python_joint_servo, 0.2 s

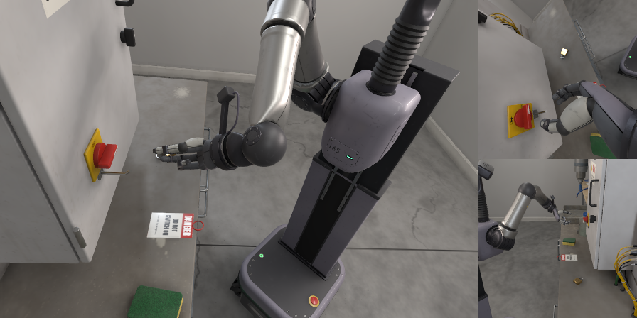R joints 149 6 29 97 106 84 74, 530 -198 1147, 72 -68 -14, -51 -37 -77, 40, tips 13 13 104, 20 66 105, 5 66 105, -9 34 55. Torso joints 766. Camera 765 151 1531, -59 -44 -68, -67 73 11
arm.servo_j([2.605, 0.106, 0.504, 1.697, 1.843, 1.467, 1.297])
arm.gripper.move(0.040)
arm.move_thumb(0.013, 0.013, 0.104)
arm.move_index(0.020, 0.066, 0.105)
arm.move_middle(0.005, 0.066, 0.105)
arm.move_ring(-0.009, 0.034, 0.055)
torso.move(0.766)

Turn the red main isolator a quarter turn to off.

arm.servo_j([2.596, 0.103, 0.488, 1.698, 1.822, 1.438, 1.380])
arm.gripper.move(0.041)
